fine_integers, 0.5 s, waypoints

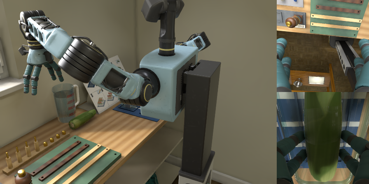R 300 -452 76, 0 0 -100, -100 6 0, 54, tips 18 -34 131, 19 35 131, -19 35 131, -19 -35 131. L 385 338 465, 0 0 -100, 0 -100 0, 112, tips 19 66 131, 19 -66 131, -19 -66 131, -19 66 131. Base. Camera -322 969 824, 42 -81 -41, -89 -46 -2
29952,-45190,7637,21567,-22836,-17,5358,1849,-3430,13063,1857,3548,13110,-1857,3538,13128,-1857,-3460,13106,38504,33833,46543,-31415,-12,28,11170,1858,6608,13105,1857,-6615,13101,-1857,-6615,13101,-1857,6610,13103,0,0,0

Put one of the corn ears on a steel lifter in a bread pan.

29895,-45151,5724,21552,-22879,73,3992,1849,-1474,12617,1857,218,12125,-1857,427,12250,-1857,-410,12241,38428,33878,46550,-31429,-9,29,11170,1858,6608,13105,1857,-6615,13101,-1857,-6615,13101,-1857,6610,13103,2,-12,-1
